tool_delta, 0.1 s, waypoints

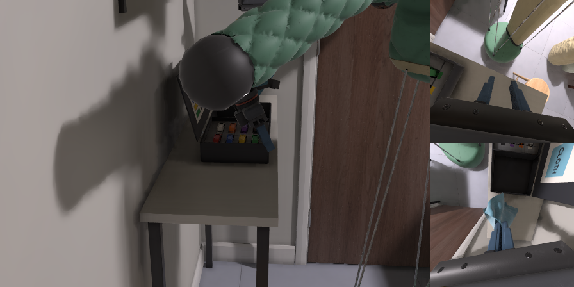R 135 285 1859, 0 100 1, -98 0 -21, 2. L 129 489 1281, 42 90 -5, 10 -10 -99, 34. Base. Camera 593, -1 35 94, 100 2 0

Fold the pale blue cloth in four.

R567519500500501518498 L500500500 B500500501
